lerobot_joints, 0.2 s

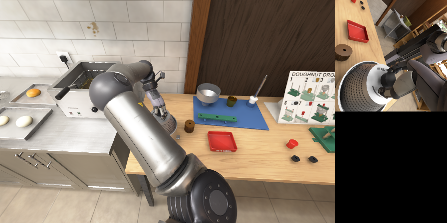R joints 117 9 -62 76 -150 97 -38, 343 -448 190, 1 0 -100, -86 51 -1, 44, tips 13 11 104, 20 68 106, 5 67 105, -8 33 55. Torso joints 832. Base. Head -61 45. Camera 91 -74 647, 35 -62 -71, -87 -49 0
{"j1.pos": 117.4, "j2.pos": 9.0, "j3.pos": -61.5, "j4.pos": 76.1, "j5.pos": -149.8, "j6.pos": 97.5, "j7.pos": -37.5, "grip.pos": 54, "thumb_x.pos": 12.9, "thumb_y.pos": 11.0, "thumb_z.pos": 104.3, "index_x.pos": 20.1, "index_y.pos": 67.7, "index_z.pos": 105.5, "middle_x.pos": 5.0, "middle_y.pos": 67.3, "middle_z.pos": 105.4, "ring_x.pos": -8.3, "ring_y.pos": 33.4, "ring_z.pos": 55.4, "t1.pos": 831.7, "forward.pos": 0.0, "left.pos": 0.0, "turn_left.pos": 0.0, "pan.pos": -60.7, "tilt.pos": 44.9}

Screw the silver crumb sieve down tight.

{"j1.pos": 112.9, "j2.pos": -5.8, "j3.pos": -67.9, "j4.pos": 88.1, "j5.pos": -151.3, "j6.pos": 81.5, "j7.pos": -72.0, "grip.pos": 55, "thumb_x.pos": 13.0, "thumb_y.pos": 11.8, "thumb_z.pos": 104.4, "index_x.pos": 19.2, "index_y.pos": 67.8, "index_z.pos": 104.7, "middle_x.pos": 5.0, "middle_y.pos": 67.3, "middle_z.pos": 105.4, "ring_x.pos": -8.3, "ring_y.pos": 33.4, "ring_z.pos": 55.5, "t1.pos": 831.9, "forward.pos": -0.2, "left.pos": 0.1, "turn_left.pos": 0.0, "pan.pos": -60.6, "tilt.pos": 44.9}
